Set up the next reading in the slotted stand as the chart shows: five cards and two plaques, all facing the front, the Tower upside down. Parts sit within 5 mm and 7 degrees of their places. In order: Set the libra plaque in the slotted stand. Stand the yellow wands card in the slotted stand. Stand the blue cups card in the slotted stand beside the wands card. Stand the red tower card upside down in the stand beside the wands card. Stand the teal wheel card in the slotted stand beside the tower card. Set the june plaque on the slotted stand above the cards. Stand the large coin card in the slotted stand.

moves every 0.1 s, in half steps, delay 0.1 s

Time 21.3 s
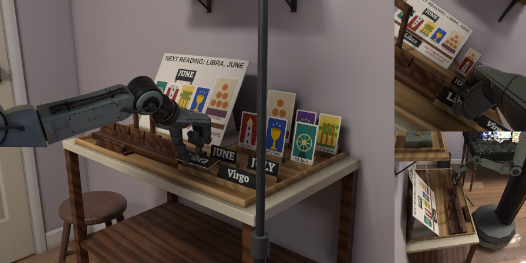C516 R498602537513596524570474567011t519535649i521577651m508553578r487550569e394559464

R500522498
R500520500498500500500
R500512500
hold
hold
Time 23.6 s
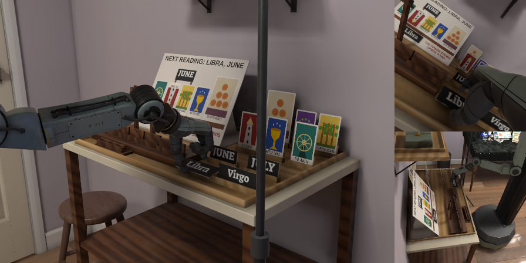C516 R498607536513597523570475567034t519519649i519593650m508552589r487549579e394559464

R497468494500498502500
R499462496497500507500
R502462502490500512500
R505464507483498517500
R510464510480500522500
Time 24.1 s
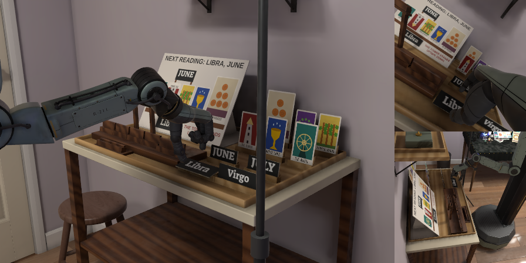C516 R497598535507598518571483569034t519519649i519593650m508552589r487549579e397560465

R510464510478500524500
R508464511478500522500
R508468509479500520500
R507472507483500517500
R505480505488500512500
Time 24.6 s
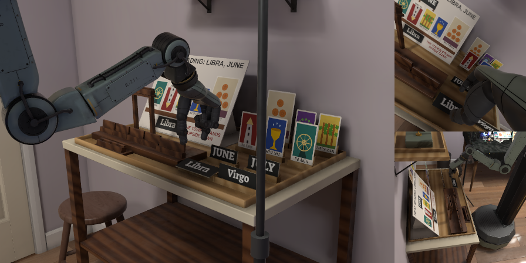C516 R499589537487599499572511569034t519519649i519593650m508552589r487549579e415559474

R503488504491500508500
R500494502497498505500
hold
R500500500500500500500
hold
hold
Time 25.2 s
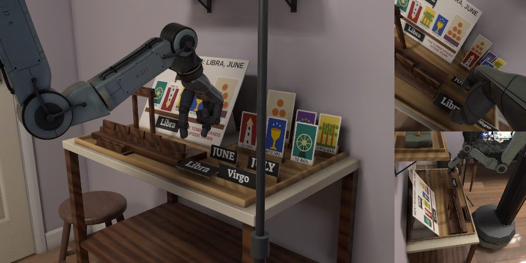C516 R499587537481598494571518568034t519519649i519593650m508552589r487549579e422558478

Rt500497501i501505501m500500505r500499501
Rt500487502i503514502m499503524r500498516
Rt500476500i505525500m497528548r498513546
Rt501475498i506524498m497564551r497547561
Rt500482497m499559531r497576543
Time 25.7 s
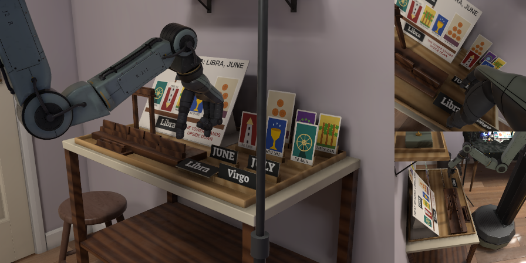C516 R499587537482598494571518568072t519500650i524615651m506568632r485553616e422558478

Rt500491498i503507499m500540509r500553517
Rm500518500r501525500
Rm500509499r500512498
Rt500502500i500498500m500499499r500502499
R500500502498500502500t500505501i500495500m500493499r500495499
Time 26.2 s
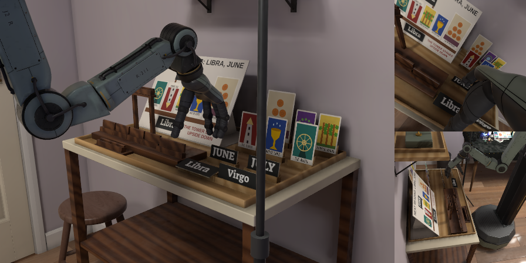C516 R499587537482598494571518568115t519487648i527624650m505625650r484623646e422558478

R502502502496500503500t500508501i500493500m500490500r500490500
R502504502496500503500t500509501i500494499m500490501r500490500
R500506502494498503500t500510500i500495498m500490500r500490500
R500504502494498503500t500510500i500495499m500489500r500489500
R502504502495500505500t500510500i500493500m500489500r500489500
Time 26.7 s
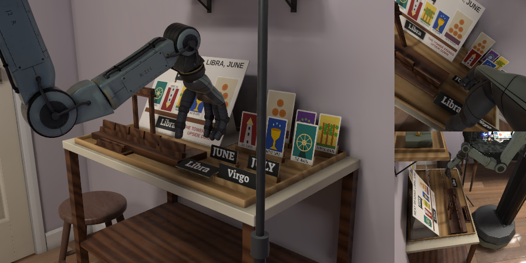C516 R499588538479597490570522568089t520501649i527611650m505609650r484607645e424557479

R502504502497500505500t500510500i500491500m500489500r500490500
R502504502496498503500t500510500i500490500m500490500r500490500
R502504502494498503500t500510500i500489500m500490500r500490500
R501504504494500503500t500510500i500489500m500490500r500489500
R503504504494500503500t500509500i500489500m500489500r500489500
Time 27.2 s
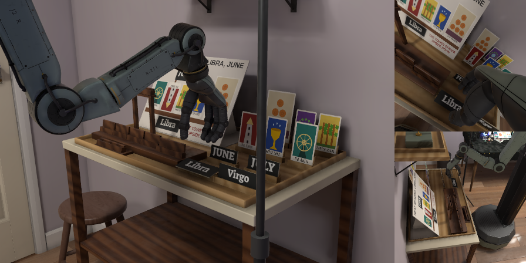C516 R500589538475596485568528568057t519517649i527595650m505592650r484590645e427556481

R502504502495500505500t500509500i500490500m500489500r500489500
R500504502497500505500t500510500i500490500m500489500r500495500
R502504502496498503500t500511500i500490500m500495500r500496500
R502504502496498503500t500506500i500494500m500497500
R503504504496500503500t500505500i500495500
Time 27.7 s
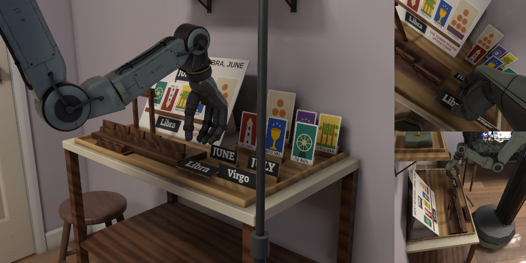C516 R500590538472594481567533567026t519532649i527579650m505577650r484578646e430555484

R503508504494500503500t500502499i500498499m500498499
R503510504494498503500t500506498i500496499m500498499
R503510504496498503500t500502500i501500500m500499500
R505510503496500503500i500501501m500501501
R505510503496500503500t500499501
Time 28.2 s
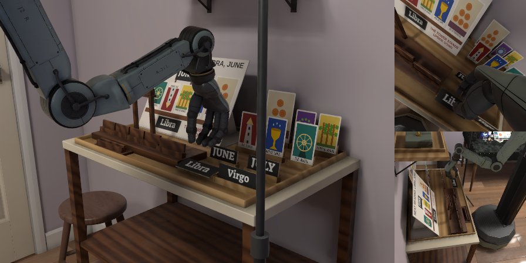C516 R501593539469592477565538566018t520537648i528575650m505575650r484577646e432554486

R503510504496500503500
R503510504496500503500
R503510504496498503500
R503510504496498503500
R503510504496500503500
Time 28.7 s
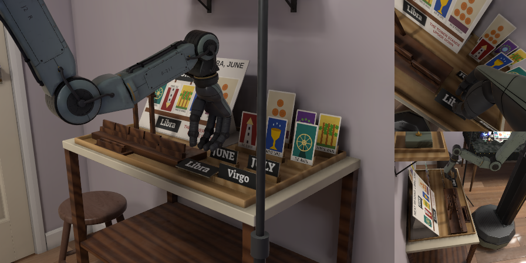C516 R502595540467590473563543565020t520537649i527576650m505576650r484577646e435553488

R505510503496500503500
R505510503496500503500
R503510504496500503500
R503510504496498503500
R505510503496498503500
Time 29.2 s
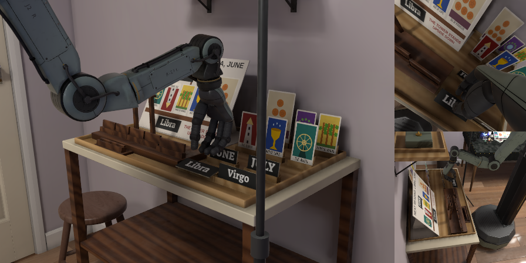C516 R502598541464588470562547563020t520537649i527576650m505576650r484577646e437552490

R505510503496500503500
R503510504496500503500
R503508504496500503500
hold
R500502502
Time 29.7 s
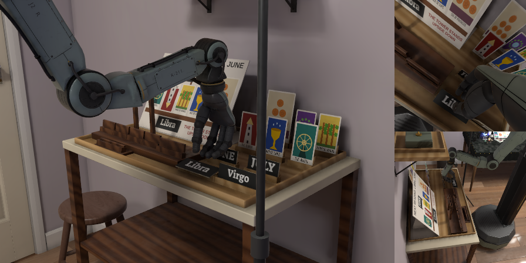C516 R503601542462586466560551562020t520537649i527576650m505576650r484577646e440550492

hold
hold
hold
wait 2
R500516498
R499530496
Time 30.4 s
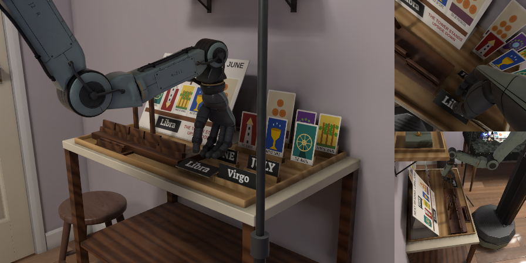C516 R503601542462586466560551562020t520537649i527576650m505576650r484577646e440550492

R497536494502498498500
R497532494
R495522493
R493512493
hold
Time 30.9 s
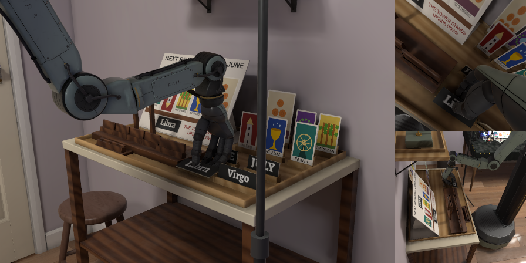C516 R502609540463587466560550563020t520537649i527576650m505576650r484577646e438551490

hold
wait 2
Rt500504500i500495500m500496500r500496500
Rt500506500i500493500m500494500r500495500
Rt500503500i500493500m500494500r500495500
Rt500500499i500493499m500494499r500495500
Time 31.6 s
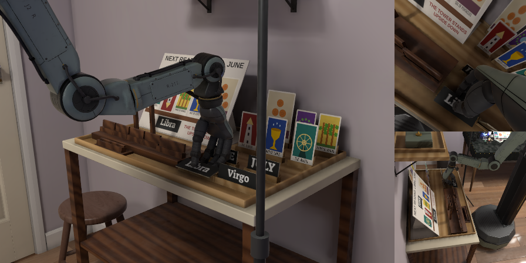C516 R502610540463587467560550563013t520539649i527571651m505571650r484573646e437552490

Ri500493499m500494499r500495500
Ri500497500m500494500r500495500
Ri500501500m500495500r500495500
Rt500505499i500499499m500501499r500493500
Rt501508498i500496498m500502499
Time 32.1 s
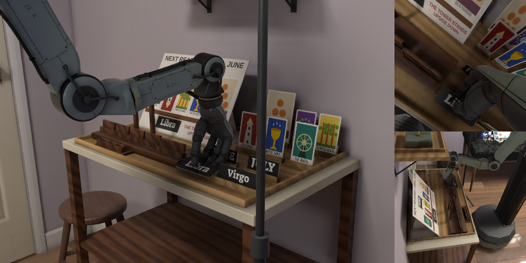C516 R502610540463587467560550563007t519538649i527566650m505563650r484565646e437552490

Rr500498499
Rr500497499
Ri500498500m500499500r500498499
Rt500506499
Rr500498499
hold
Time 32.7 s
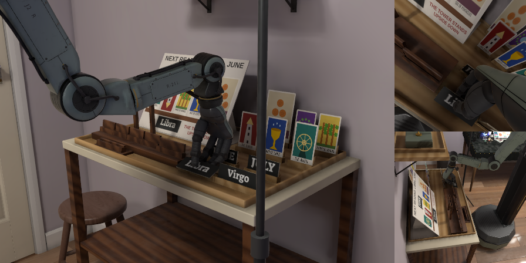C516 R502610540463587467560550563005t520539648i527563649m505564649r484562646e437552490

hold
R500500500
R500498500
R500496500
R502496500
R502496500t501507498i500497499m500499500
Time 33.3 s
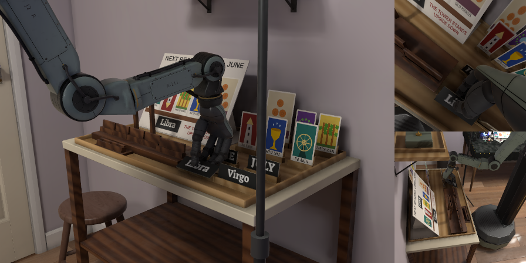C516 R502609540463587467560550563004t519540648i527563649m505564649r483562646e437552490

R500494500
R500492502
R500494502
R500492500t500505499
R500490500
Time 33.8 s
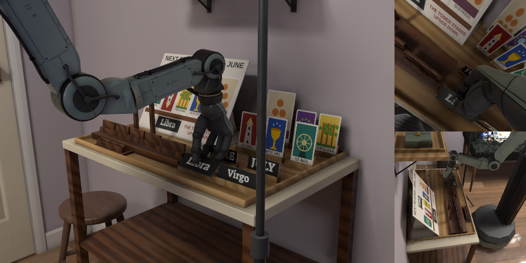C516 R502607540463587467560550563002t520542648i527562649m505563649r484562646e437552490

R500490500
R500488500
R500482500i500497499
R500478500
R500474500
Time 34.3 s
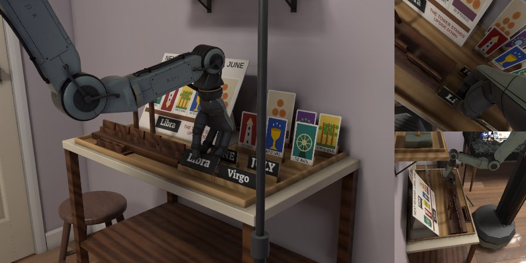C516 R502604540463587467560550563001t520543648i527562649m505563649r484561645e437552490

R500468500
R500466500
R500468500i499497499
R500472500
R500476500
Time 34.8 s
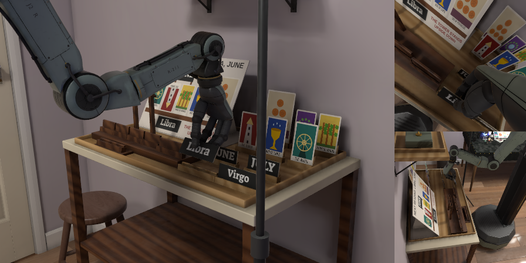C516 R502596540463587467560550563001t520542648i527561649m505563649r484561645e438551491

R500486500
Rm500499500
hold
Rt500505499
hold
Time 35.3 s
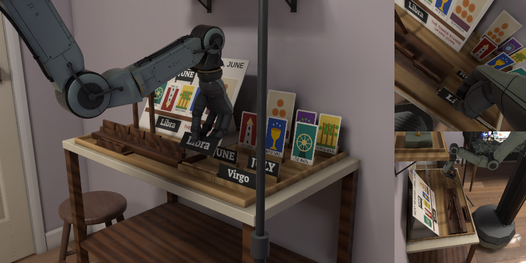C516 R502592540463587467560550563000t519542648i527561649m505562649r484561645e439551491

hold
Rt500508498i500494499m500499500
Rt501511497i500493498m500498499r500498499
hold
Rt501512497i499492497m500497499
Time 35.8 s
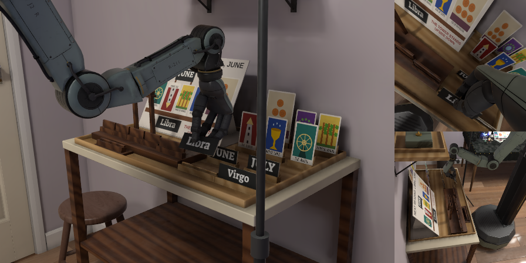C516 R502592540463587467560550563000t519543648i527561650m505562649r483561645e439551491

Rr501499500
hold
Ri500491496
hold
R496500503
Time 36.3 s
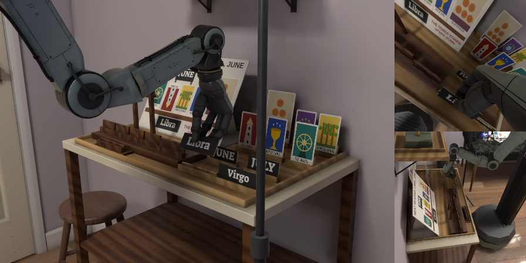C516 R502592540463587467560550563000t519543649i527561650m505561649r484561646e439551491

R484500513504500497500
R466498527505500495500
R447496542506500491500
R430498553510500488500
R423498557512498490500
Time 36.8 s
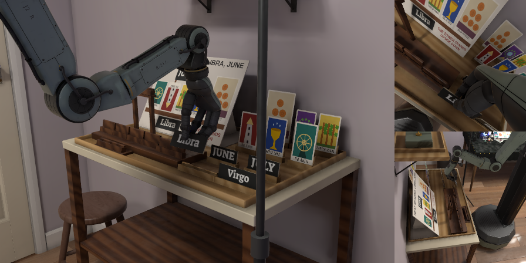C516 R493592547468590471562544565000t519543649i527561650m505561649r484561646e433553491

R421498559510498490500
R422498561510500490500
R422498561512500490500
R422498561510500490500
R420498561510500490500
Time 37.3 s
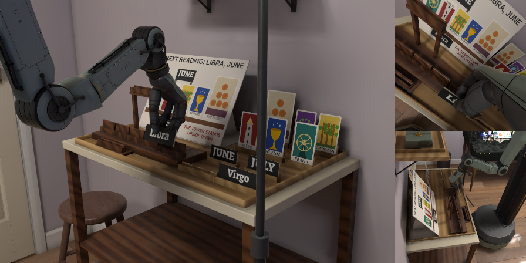C516 R471592565479596480566529569000t519543649i527561650m505561649r484561646e419557488

R420498561511498492500
R421498559511498492500
R421498559511500492500
R422498561511500492500
R422498561511498492500
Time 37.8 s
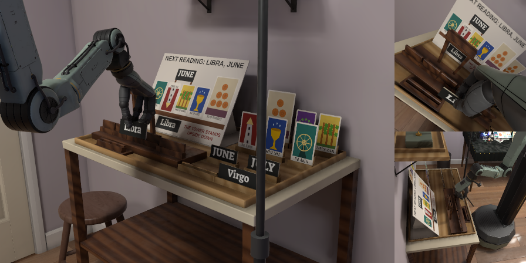C516 R449591582488599489568517572000t519543649i527561650m505561649r484561646e411558487

R424500561509498492500
R432508553507500493500
R446518538507500495500t501512496r499500500
R469524522
R489524506
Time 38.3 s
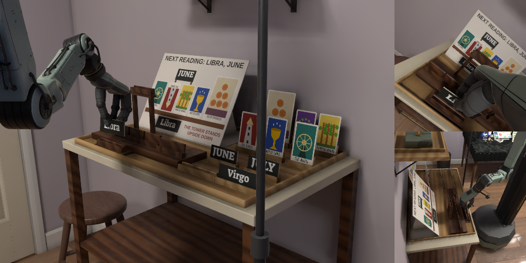C516 R432594596495600495568507573000t519544649i527561650m505561649r484561646e407557491

R500516500
hold
hold
hold
hold
R500506498498500500500
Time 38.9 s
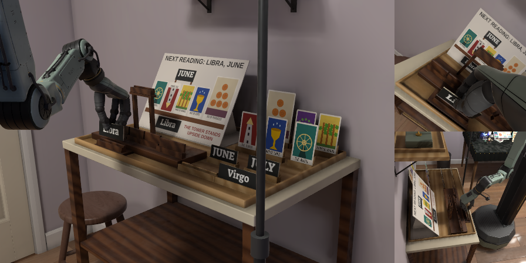C516 R431597597495600496568507573000t519544648i527561650m505561649r483561646e406557491

R500510498496502501500
R500510500494502501500
R500510502496502501500
R500510502498502500500
R500512500
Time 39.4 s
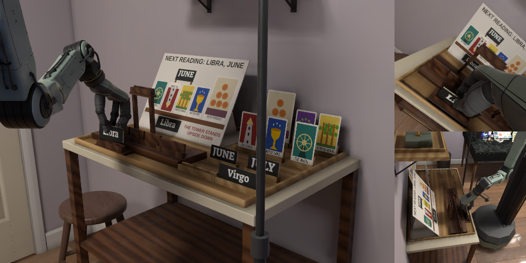C516 R431599596494600493569509572000t519544648i527561650m505561649r483561646e406557492

R500510500
R500510500
hold
R498502500502500502500
R500504500505500503500
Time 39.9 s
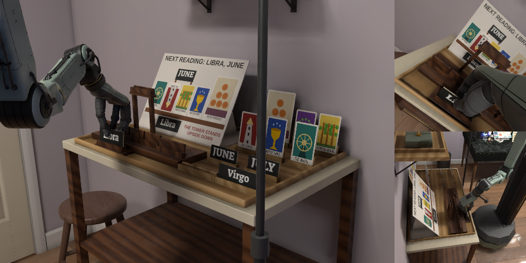C516 R431602597494600492569510572000t519544648i527561650m505561649r483561646e406557492

R503504495507502507500
hold
hold
hold
hold
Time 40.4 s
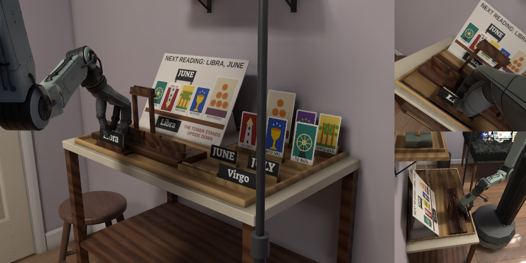C516 R431602596490599496569509571000t519544648i527561650m505561649r483561646e407557490

hold
hold
R500504500
R500508498t500509497i500493497m500498499r501499500
R500506498t500503499i500498499m500499500r500499500
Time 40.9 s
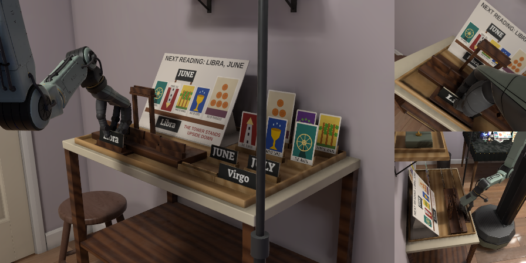C516 R431603596490599496569509571000t519544648i527561650m505561649r483561646e407557490

R500502500t500499500i500501500m500501500r500501500
hold
R500500500i500501500m500501500r500502500
Rt500499500m500501500r500502500
Rt500497500i500503500m500503500r500503500
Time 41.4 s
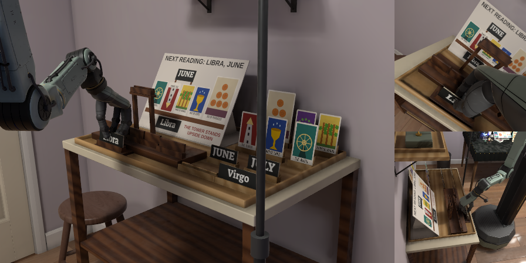C516 R431603596490599496569509571002t519542649i527563650m505563649r483563646e407558490

Rt500494500i500508500m500508500r500507500
Rt500496500i500508500m500508500r500509500
Rt500499500i500506500
Rt500502500
Rt500503500
